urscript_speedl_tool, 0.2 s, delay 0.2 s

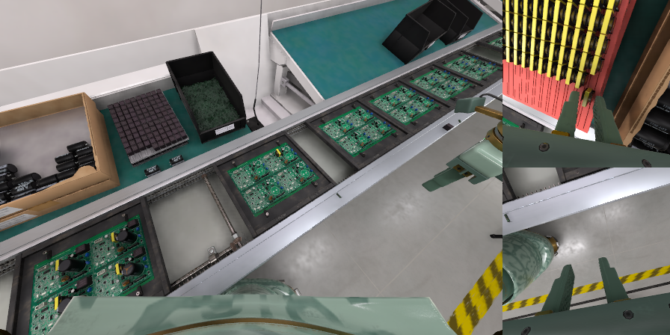R 404 320 172, 0 100 1, 88 0 47, 34. L -698 341 93, -36 93 -4, 76 32 56, 20. Base. Head 0 57. Camera 494, 0 84 54, 100 0 0

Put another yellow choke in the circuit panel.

speedl(in_tool([0.000, 0.000, 0.000, 0.00, 0.00, 0.00]), a=5) # right
rq_move(176) # right
speedl(in_tool([-0.002, -0.010, -0.004, -0.66, -0.01, 0.00]), a=5) # left
rq_move(208) # left
set_base([0.000, 0.000, 0.00])
set_head([0.00, 0.00])
